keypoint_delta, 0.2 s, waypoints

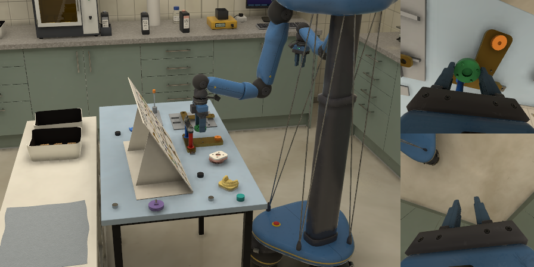R 612 959 3050, 0 100 0, -71 0 70, 33. L 2 1003 2218, 0 100 1, 28 1 -96, 57. Base. Camera 1065, 0 42 91, 100 0 0

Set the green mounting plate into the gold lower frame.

R500500500 L506506466503500510497501487 B500500500
